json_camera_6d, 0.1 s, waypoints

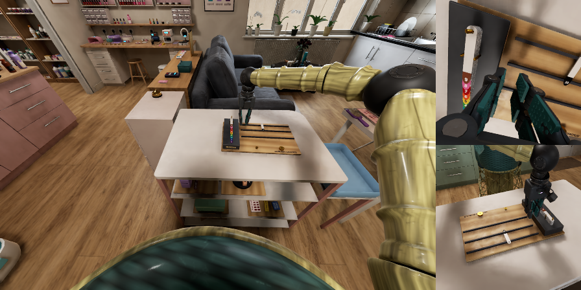R 148 -138 829, -1 79 61, 100 4 -5, 20. Camera 578, 0 -71 -70
{"arm": {"position": [0.148, -0.138, 0.829], "rotation": [0.063, -0.606, 0.793, 0.998, 0.043, -0.047], "gripper": 0.020}}

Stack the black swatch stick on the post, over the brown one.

{"arm": {"position": [0.194, -0.142, 0.836], "rotation": [0.071, -0.603, 0.795, 0.997, 0.048, -0.052], "gripper": 0.020}}
